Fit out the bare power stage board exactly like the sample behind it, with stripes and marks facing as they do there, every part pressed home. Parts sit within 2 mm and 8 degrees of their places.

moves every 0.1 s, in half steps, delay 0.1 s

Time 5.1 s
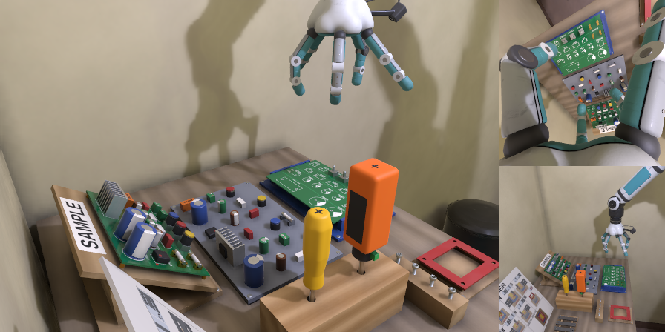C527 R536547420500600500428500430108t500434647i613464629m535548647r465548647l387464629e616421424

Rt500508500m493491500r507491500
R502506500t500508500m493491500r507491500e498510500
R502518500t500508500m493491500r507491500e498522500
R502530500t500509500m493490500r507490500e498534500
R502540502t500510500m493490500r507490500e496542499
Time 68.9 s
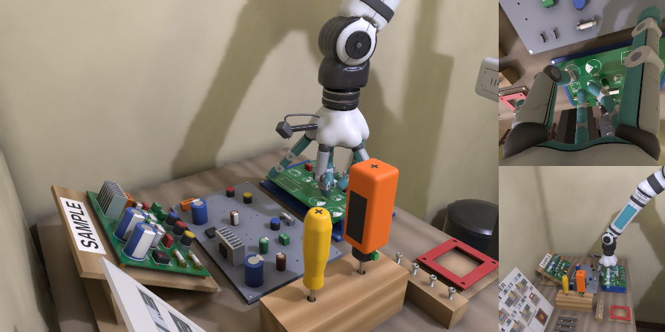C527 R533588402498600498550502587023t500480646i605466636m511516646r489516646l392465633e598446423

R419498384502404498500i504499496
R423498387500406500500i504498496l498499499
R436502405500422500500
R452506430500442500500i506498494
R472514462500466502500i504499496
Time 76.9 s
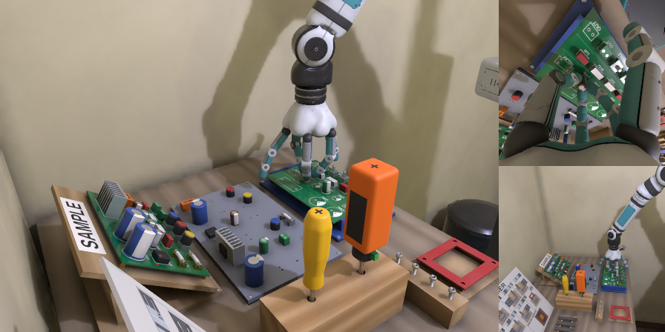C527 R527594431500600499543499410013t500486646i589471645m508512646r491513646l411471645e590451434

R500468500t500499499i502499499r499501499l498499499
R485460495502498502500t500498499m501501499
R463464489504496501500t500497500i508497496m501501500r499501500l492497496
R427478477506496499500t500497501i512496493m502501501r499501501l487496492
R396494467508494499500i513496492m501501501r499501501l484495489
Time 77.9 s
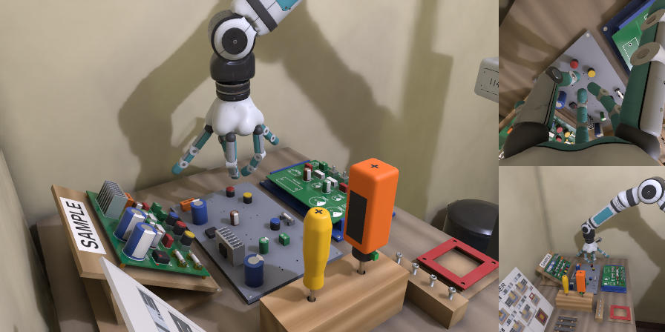C527 R488586419499600509550509414020t500482646i610464631m511514646r490515646l391465632e576468427

R415510475506496503500i502499498l496499496
R425520476506496503500i502500498
R444526482504496503500
R469532490502498502500
R488526498i502499498
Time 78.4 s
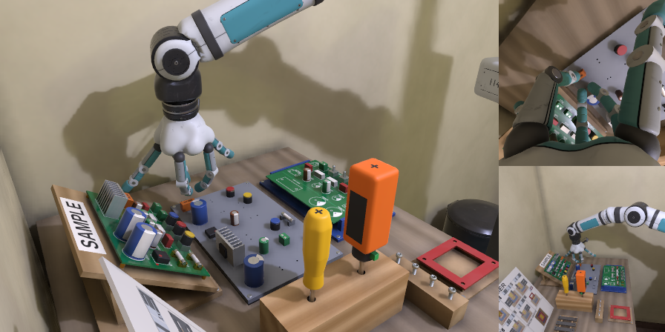C527 R468591412498599514554513417020t500482646i607465634m511514646r490515646l390464632e565494421

R498514502i503499497
R500504502
hold
hold
R504500503
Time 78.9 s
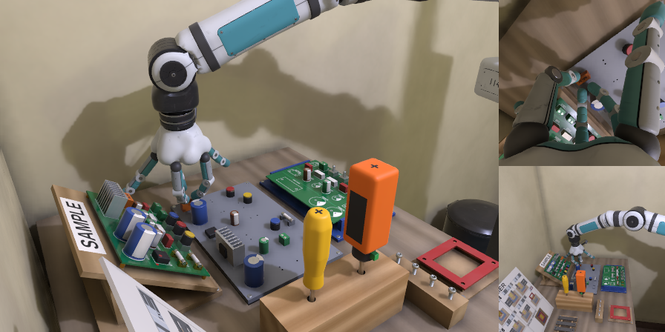C527 R467595412497599514554514417020t500482646i606466636m511514646r490515646l390464632e564500421

R502506502
R502514502
R502520502
R502520502t500501500i507498493m499499500r500499500l498499497
R502514502t500504500m497497500r502497500
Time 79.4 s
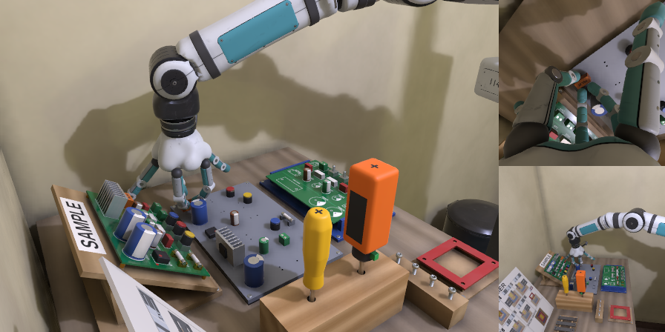C527 R467598412497599514554513417020t500482646i606466636m511514646r490515646l390464632e563501421

R502506500m497496500
R504502501t500504500m497496500r502496500
Rm500499500r499500500
Rt500505497i504499496m497496497r503496497l497499497
Rt500510494i501499499m494492494r506492494l499500500
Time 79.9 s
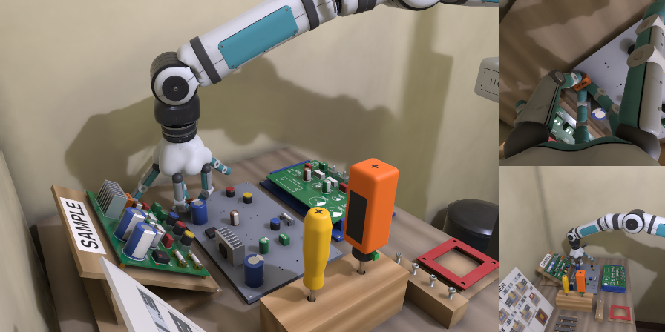C527 R467600412497599514554514417014t500485647i608465633m509512647r491513647l391465633e563503421

R502496502t500513491i497500502m492488491r508489492l503501502
R502492502i495501504m493489492r507490493l505502504
R502488502t500512493i495502504m493489493l506502505
R502482502i497501502l506502504
R504472503i498501501l506502504
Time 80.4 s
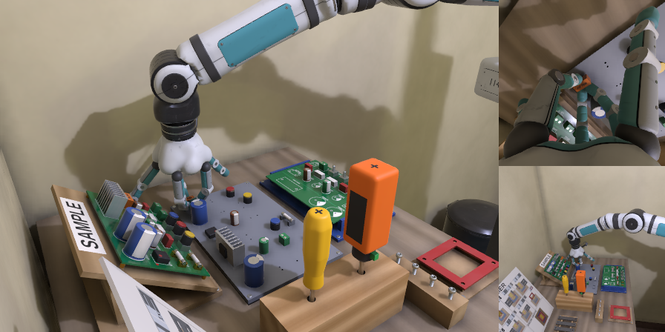C527 R467599412497599514554514417010t500487645i601467639m507511646r492511645l396467637e563502421

R509466506500504500500m494489493r506490494
R530464515500522500500l506502504
R554468528498544500500
R580478541496566499500
R597492550496580497500
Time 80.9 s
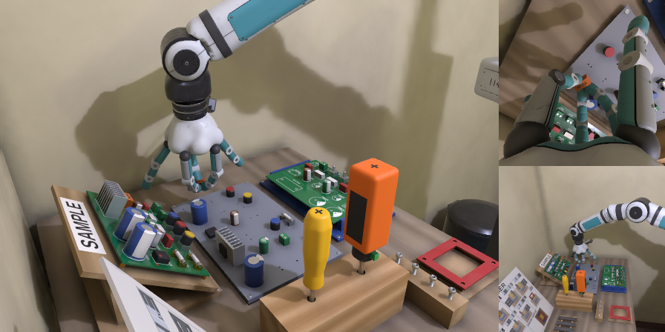C527 R475591416500599514532513406010t500487645i595469643m507511646r492511645l405469643e566489423

R610498556496590497500
R619498560496600499500
R625496563496604501500
R625498563496602501500
R606500556496588499500
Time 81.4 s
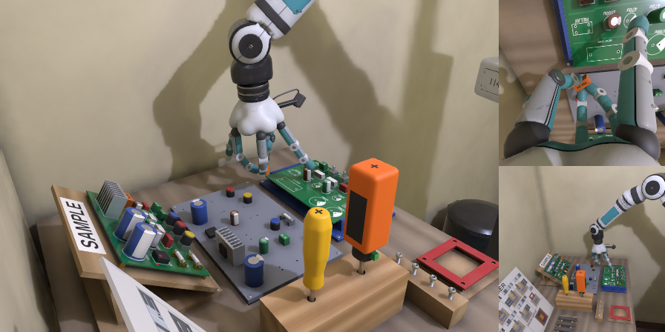C527 R507590432508600505446508417010t500487645i595469643m507511646r492511645l406470643e578464432

R576500540496564499500
R545504522498536500500
R519512509500514500500
R504512503
R502508500500500498500
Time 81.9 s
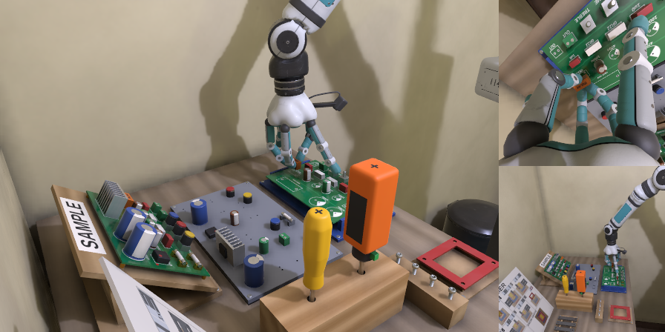C527 R521592439508600499416506446010t500487645i595469643m507511646r492511645l406470643e586455438

R502502500
hold
hold
R500502502503500496500
R500504502503500494500
R500504500503500496500
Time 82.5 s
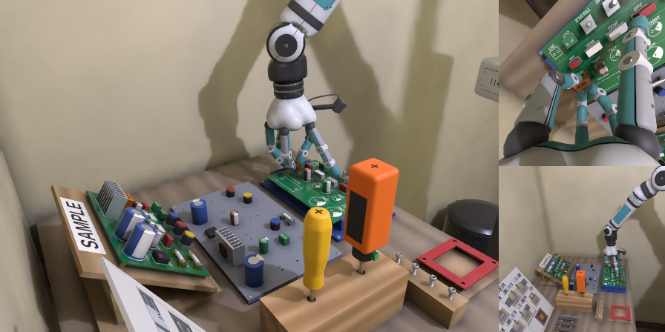C527 R521593439510600500416508446010t500487645i595469643m507511646r492511645l406470643e584457438

hold
R502504500
R502504502
R502508502
R502510502
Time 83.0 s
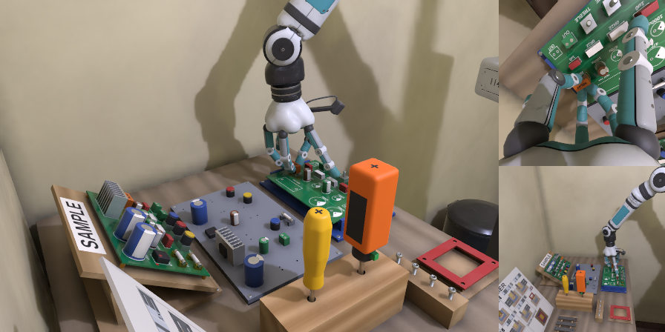C527 R521594439512599501416510446010t500487645i595469643m507511646r492511645l406470643e583458438

hold
hold
R502506500
hold
Rt500515491m493487492r507489493
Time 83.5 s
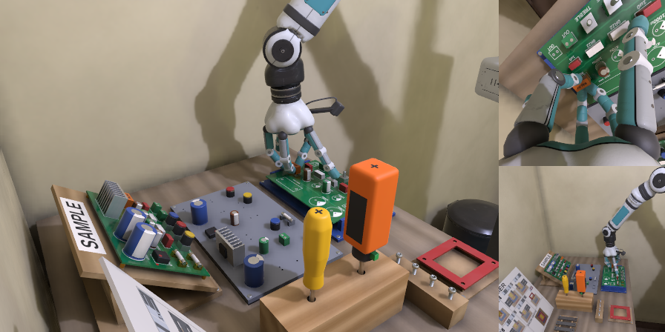C527 R521595439512599501416510446010t500487645i595469643m507511645r493511645l406470643e583458438

R502508502t500521486m490483487r510484488
R502512502t500521485m489482487
R502514500i504499497r510484488
R504516501
R502514502
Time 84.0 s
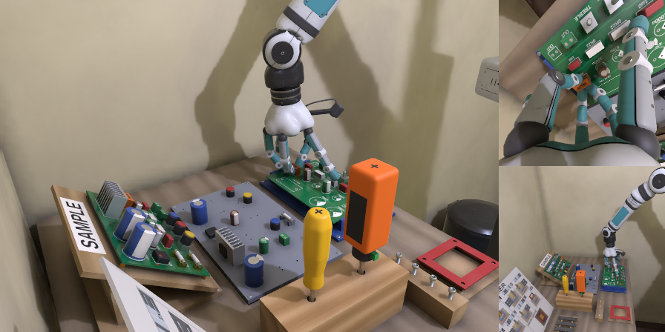C527 R521596439512599501416511446009t500487645i595469643m507510645r493510645l406470643e582459438

R502514502m489484487r511484488
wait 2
R502506502t500511494i503499498m494491495r506492495
R502500502t500500501i501500500m500500501r500499500
R502500502t500499500m501500500r499500500
R504498503m500500499r500500499
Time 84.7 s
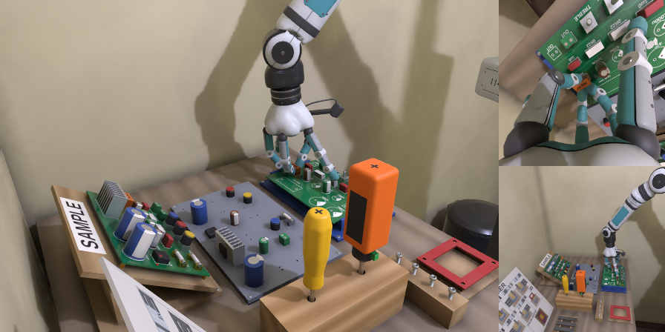C527 R521596439512599501416510446010t500486645i594470644m507511646r493511645l406470643e583459438

R504484503t500500499m500500499r500501499
R499466496t500502499m499499499r500499499l499500499
R481454470499500504500t500498500i503499498m502502500r498502500l497499498
R458458442499500508500t500496500i508497495m504505500r496504501l492497494
R436488413498500512500t500495501i512496491m504505501r496505502l488496492
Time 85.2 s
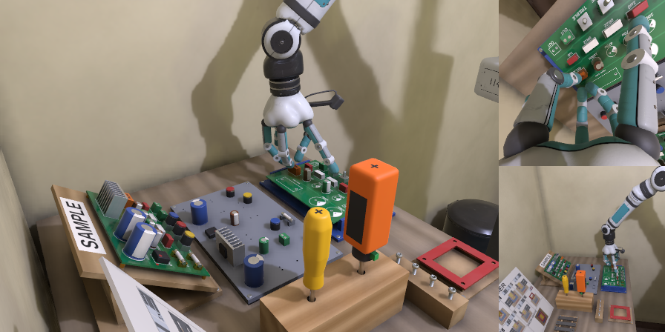C527 R519590436510599501416509446012t500485645i596469643m508511645r492512644l405470643e585456436

R429518400498500514500t500496501i511496492m503504501l488496491
R445532421498500512500t500497501i506498495r498502501l490497492
R468532454499500508500i504498496l493498494
R487524483499500506500i506498495
R498514498r499501500
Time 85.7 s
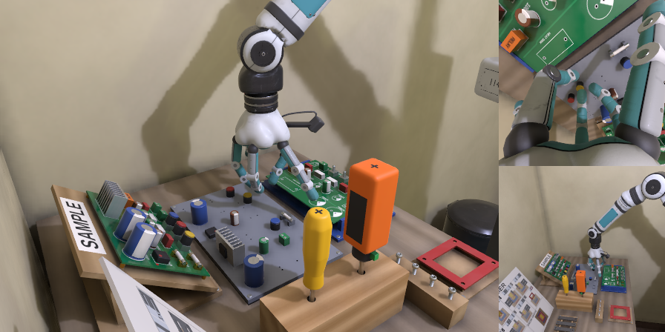C527 R503593416501600500416501446025t500479646i607465634m512517646r488517646l390465632e579464427

Ri504499496l499499499
hold
hold
hold
hold
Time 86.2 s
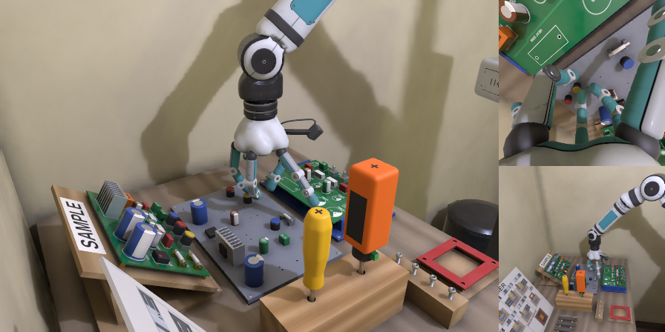C527 R503595415500600500416500446026t500479646i612464629m512517646r487517646l387463629e579464426

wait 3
R486486508500488500500
R471476515500476500500
R469480517500476500500
R475492514500482500500
R486506508500490500500
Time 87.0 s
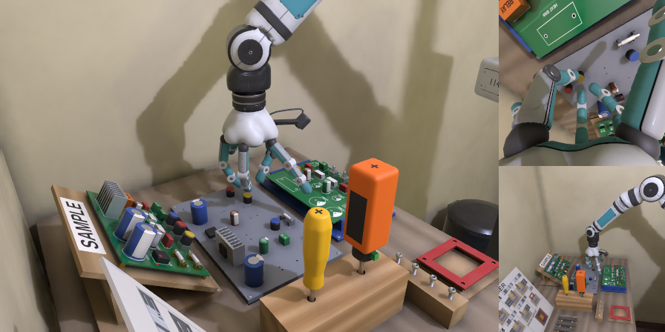C527 R497592417500600500425500434026t500479646i612464629m512517646r487517646l387463629e578466428

R497516504
R500516502
R502508502
hold
hold
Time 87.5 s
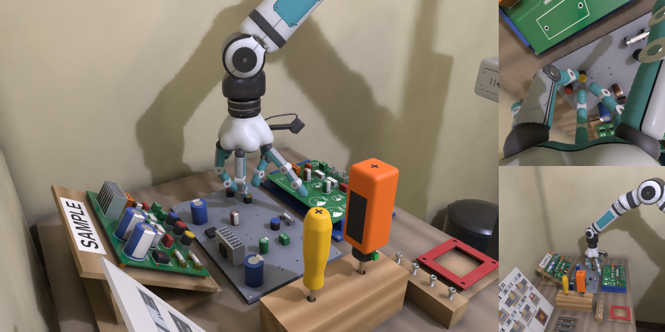C527 R496595418500600500427500432026t500479646i612464629m512517646r487517646l387463629e575469428

hold
R502508500
R502516500
R502520500
R502520502t500501500m500499500r501499500
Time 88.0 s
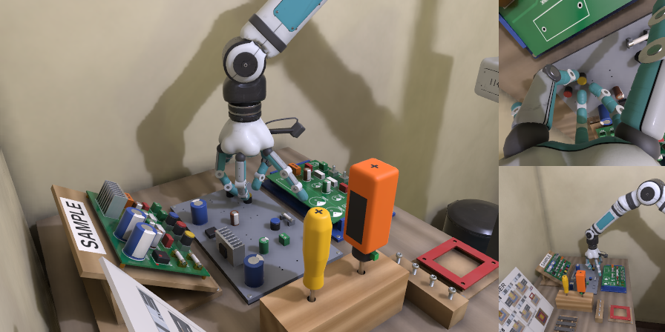C527 R496598418500600500427500432026t500479646i612464629m512517646r487517646l387463629e575470428

R502514502t500504500m498497500r503497500
R502506502
R502502500t500504500m498497500r503496500
Rt500504500m498497500r503496500
Rt500504500m498497500r503496500
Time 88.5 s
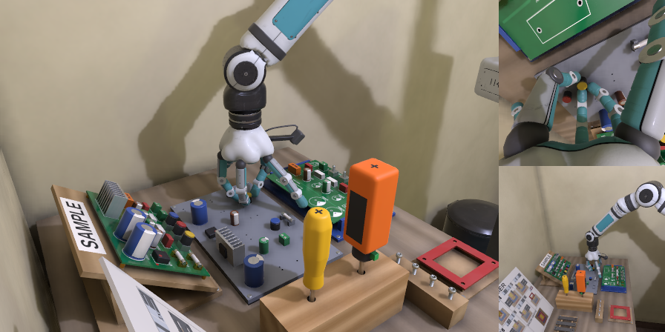C527 R496601418500600500427500432018t500483646i612464629m510514646r490514647l387463629e574472428

Rt500504500m497497500r503496500
Rt500504498m498497498r502496498
Rt500513491i498501502m493491493r507489492l503501502
R502496502t500522484i496501504m489484487r512483486l506502505
R502490502t500523483i494502505m488483486r513482485l506502505
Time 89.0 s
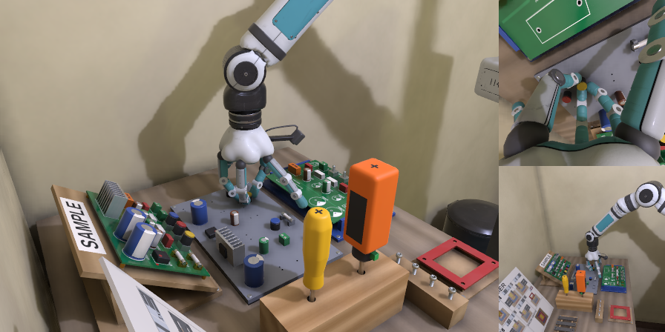C527 R496601418500600500427500432012t500486646i612464630m508511646r492511646l389464631e574472428

R504474503t500522485i494502505m488484487r513483486l506502505
R508458501500506500500i494502505m488484488l506502505
R532446504500526500500i494502505l506502505
R560442505500548500500i494502504l506502504
R592458508500574500500i494502504l506502504
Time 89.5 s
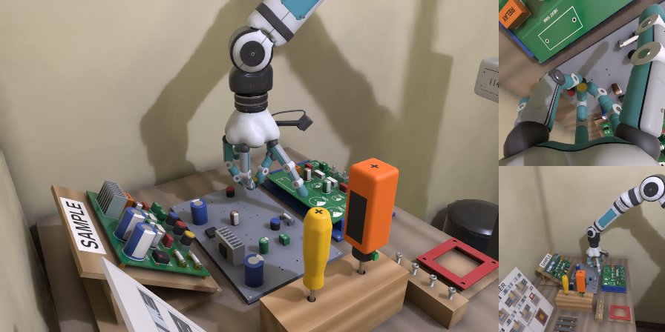C527 R501591418500600500418500443011t500487645i603467637m508511645r492511646l398467638e578465428

R614482510500592500500i493502504l505502503
R622494512498598500500i493502504l506502503
R620498509498600498500i493502504l505502503
R620498509498600498500i494502503r513484486l505502503
R620498511500600498500i495502503l505502502
